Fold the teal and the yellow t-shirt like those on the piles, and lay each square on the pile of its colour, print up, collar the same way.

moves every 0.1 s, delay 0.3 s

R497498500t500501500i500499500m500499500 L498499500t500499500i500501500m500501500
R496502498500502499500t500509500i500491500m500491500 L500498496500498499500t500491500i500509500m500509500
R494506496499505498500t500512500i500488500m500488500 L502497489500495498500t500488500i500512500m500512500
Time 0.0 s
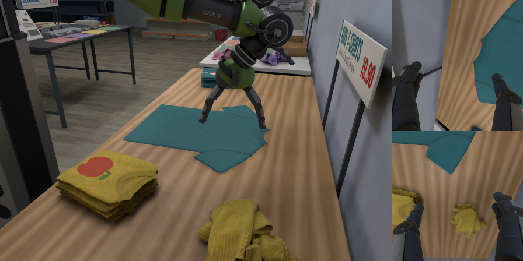C526 R524575416500600500599500487126t500425646i512574647m488574647e460490408 L562563492547588494413548511126t500575645i512426647m488426647e464500504

R491513492498510497500t500511499i500489499m500489499 L505495479499490496500t500489500i500511500m500511500
R487518488497515495500t500510499i500490499m500490499 L507493469498485494500t500489500i500511500m500511500
R482521486497519494500t500511500i500489500m500489500 L507492461497481493500t500489500i500511500m500511500
R478521485496520494500t500512500i500488500m500488500 L505491457496479492500t500489500i500511500m500511500
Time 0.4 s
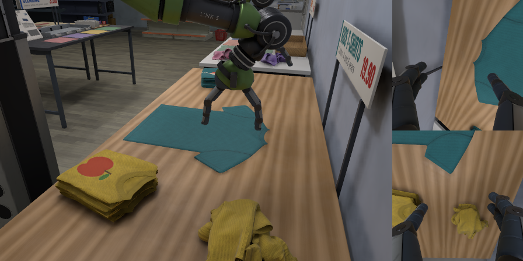C526 R523577415501600499598499482108t500437646i512562647m488562647e458492408 L563562489549587496413549507109t500564646i512438647m488438647e464500503

R475518486497521495500t500512500i500488500m500488500 L502491456495478493500t500489500i500511500m500511500
R472516486497521495500t500512500i500488500m500488500 L499491457494478494500t500489500i500511500m500511500
R470513487498521495500t500512500i500488500m500488500 L497492457494478495500t500489500i500511500m500511500
R467511489498520496500t500512500i500488500m500488500 L495493457493479496500t500489500i500511500m500511500
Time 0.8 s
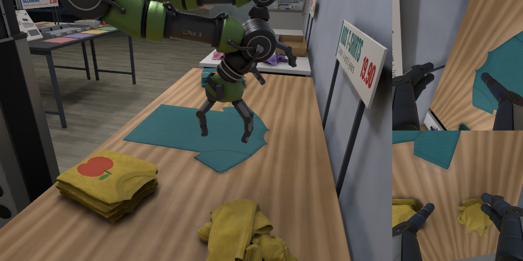C526 R518583411507600494592492462081t500450645i512548647m488548647e446504405 L565560476556583505418556486083t500550646i512451647m488451647e464499497

R465507490499520496500t500512500i500488500m500488500 L492494456492479497500t500489500i500512500m500512500
R463505491499520497500t500512500i500488500m500488500 L489494456492479498500t500488500i500512500m500512500
R461502492499520497500t500504500i500497500m500497500 L486494456491479499500t500488500i500512500m500512500
R460500494500520498500t500515495i500488497m500488497 L484494456491479500500t500490497i500508498m500508498
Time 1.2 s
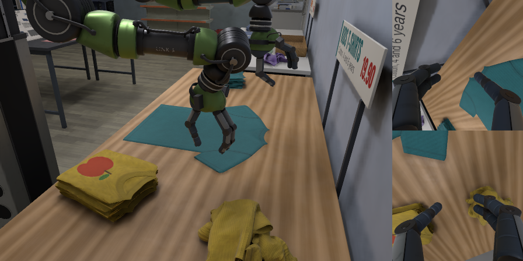C526 R508588407510599490580486442052t500465646i512534647m488534647e431513403 L565558462558581513428558463056t500537646i512464647m488464647e463498490

R458497495500520498500t500503500i500498500m500498500 L482495456490479501500t500496500i500504500m500504500
R457495496501519498500t500513497i500489498m500489498 L480496455490480502500t500490497i500507498m500507498
R456492498501519498500t500497502i500500501m500500501 L477497455490480503500t500482494i500514496m500514496
R455490499501519499500t500506499i500494499m500494499 L475497455490480504500t500502501i500500501m500500501
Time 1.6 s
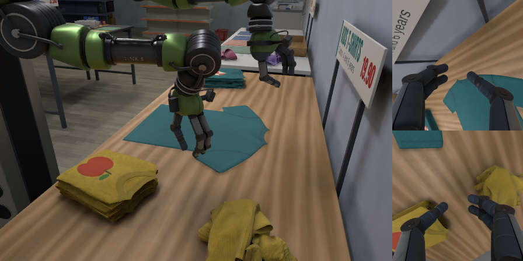C526 R495588404510599487564484425029t500478643i512524645m488524645e415520402 L560556447554582519440554441032t500525645i512475646m488475646e462497484

R454487500502519499500t500494502i500503501m500503501 L473497455489480505500i500495502m500495502
R454485501502518500500 L471497455489480505500
R453482503503518500500 L469497455489481506500
R454480505503517500500 L467497454489481507500
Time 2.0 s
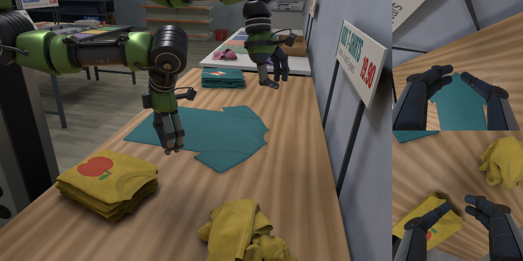C526 R481585403509599487546484413023t500480644i512520645m488520645e398524402 L553555432546586521453544423024t500521644i512479646m488479646e460495478

R453477506503517500500 L466497454489482508500
R453475507503517501500 L464497454489482509500
R453473508504517501500 L463496455489483509500
R454471509504516501500 L461496454489483510500
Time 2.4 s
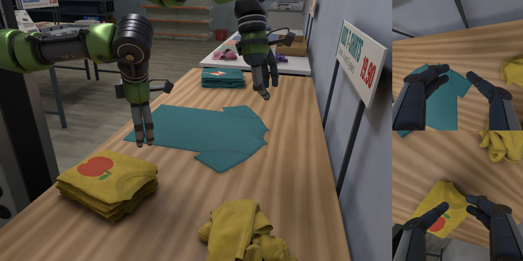C526 R466579404507599488528487405032t500475645i512523646m488523646e381524403 L543555417535592519469531410032t500525646i512476647m488476647e457494472

R454469510505516501500 L460495454489483511500
R455467511505515502500 L459495455489483512500
R455466513505515502500 L458494455489484512500
R457464513505515502500 L457493456489484513500
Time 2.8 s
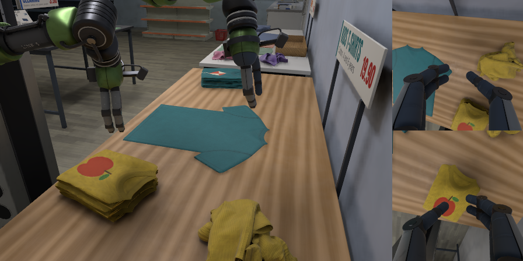C526 R451570406504600492510492401032t500475645i512523646m488523646e365522406 L530554401522597514485517403032t500525646i512476647m488476647e454493467

R461467513505513501500 L461493460491486512500
R468471511504510501500 L467494468492489510500
R479480508503507501500 L477495479495493507500
R489489505 L487497490
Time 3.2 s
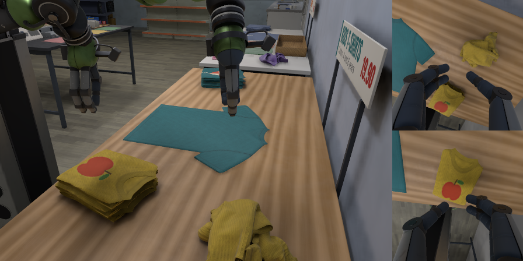C526 R437559410501600497493497400032t500475645i512523646m488523646e351517409 L517552386506600505502504400032t500525646i512476647m488476647e451492462

hold
hold
hold
L499499501
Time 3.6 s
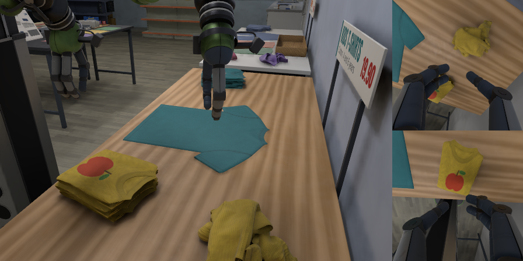C526 R432554412500600500487500401032t500475645i512523646m488523646e346515410 L511551380500600501508501400032t500525646i512476647m488476647e450492460

hold
hold
R498499502
R497499502
hold
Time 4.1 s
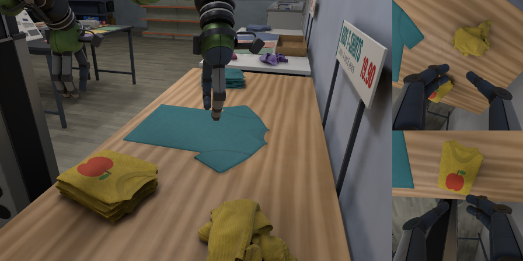C526 R432554412500600500487500401032t500475646i512523646m488523646e346515410 L511551380500600500508500400032t500525646i512476647m488476647e450492460

hold
hold
B500501500
B501507498
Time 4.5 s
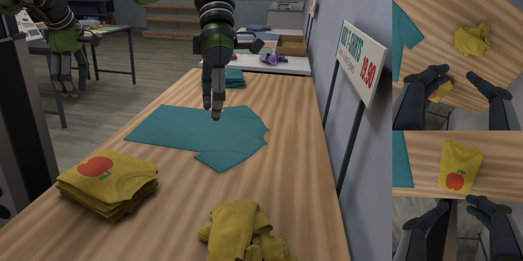C526 R431554412500600500487500401032t500475645i512523646m488523646e345515410 L511551380500600500508500400032t500525646i512476647m488476647e450492460

B501517496
B503529493
B504541490
B505551487
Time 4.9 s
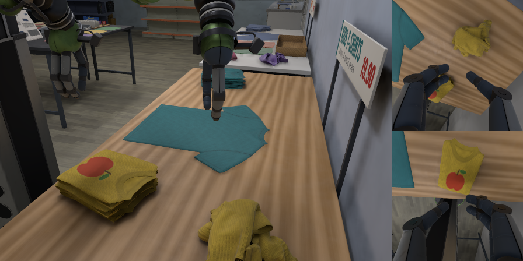C526 R431554414500600501487501401032t500475645i512523646m488523646e346515413 L511551381500600501507501400032t500525646i512476647m488476647e451492463

R501499506 B505559485
B506564484
B506567483
B507568483
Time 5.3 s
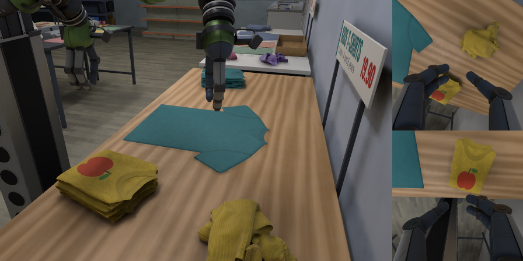C526 R434553432500600500483500401032t500475646i512523646m488523646e349515433 L513551397500600500504500400032t500525646i512476647m488476647e455493480

B507567483
B506563484
B505558486
B505551488
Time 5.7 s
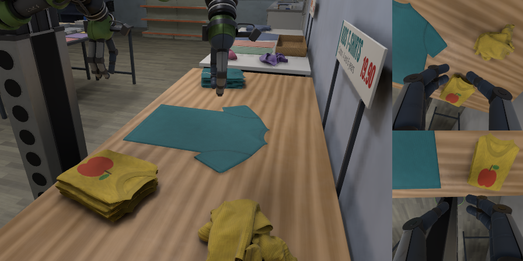C526 R440553457500600500478500402032t500475645i512523646m488523646e354515462 L516551418500600500499500400032t500525646i512476647m488476647e463492503

B504543489
B503532491
B501520495
B501508498
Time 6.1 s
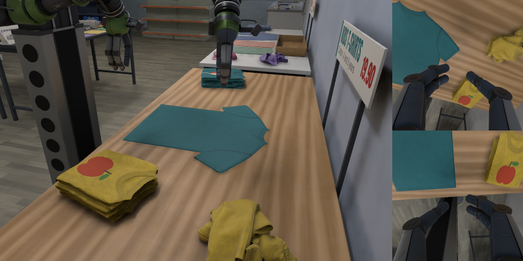C526 R445553477500600500475500403032t500475646i512523646m488523646e359515485 L520551435500600500495500400032t500525646i512476647m488476647e469492521

hold
hold
hold
hold
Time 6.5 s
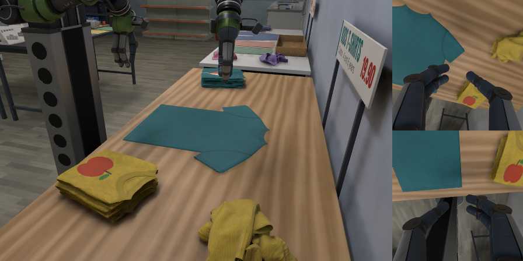C526 R446553481500600500474500404032t500475646i512523646m488523646e361515490 L520551438500600500494500400032t500525646i512476647m488476647e471492525

hold
hold
hold
hold
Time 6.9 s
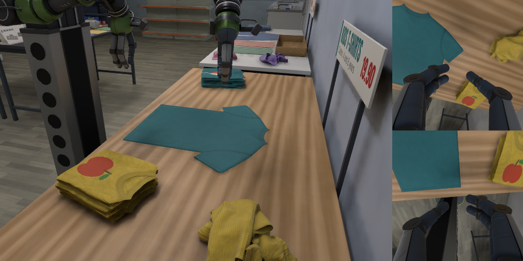C526 R446554480500600500474500404032t500475646i512523646m488523646e360515489 L520551437500600501494501400032t500525646i512476647m488476647e471492525

hold
hold
hold
hold
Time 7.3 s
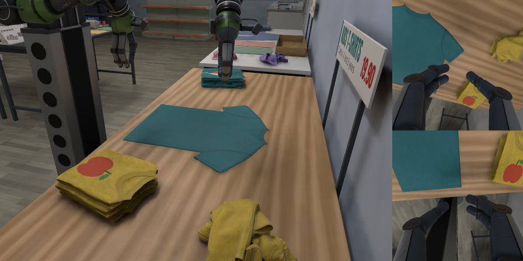C526 R446554480500600500474500404032t500475646i512523646m488523646e361515490 L520551438500600500494500400032t500525646i512476647m488476647e471492525

hold
R499502502 L499502502
R499507501e501508500 L499507501e501507499
R499514501e501515500 L499513501e501514499
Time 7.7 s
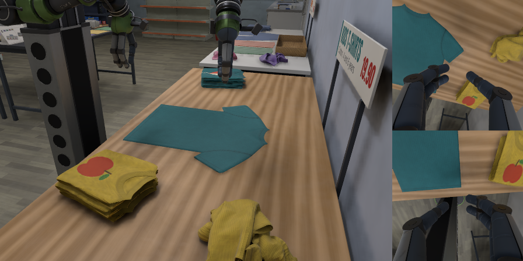C526 R446554480500600500474500404032t500475646i512523646m488523646e361515490 L520551437500600500494500400032t500525646i512476647m488476647e471492525

R499520501e501523500 L499519501e500522500
R500525501e501526500 L499525501e500525500
R500531501e500527500 L499531502e501526500
R500532501e500527500 L499532502e501526499
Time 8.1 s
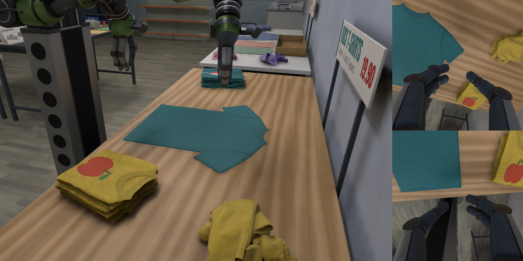C526 R446557480500600500474500404032t500475645i512523646m488523646e360518490 L520555437500600500494500400032t500525646i512476647m488476647e471496525

R499530502e500527500 L499529501e501526499
R499528502e500528500 L500527501e501526499
R499527502e500528500 L499526501e501527499
R499527501e501528500 L499527501e501527500
